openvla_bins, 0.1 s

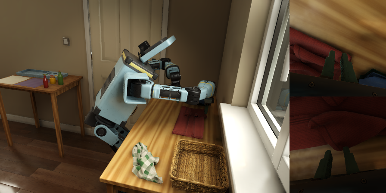R 469 114 1601, -3 93 36, 22 -35 91, 25. L 270 33 1713, 17 92 35, 5 -37 93, 14. Base. Camera 1508, 3 -93 -37

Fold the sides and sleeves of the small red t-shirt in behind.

128 130 129 128 129 129 58 127 128 126 128 126 127 32 128 128 128
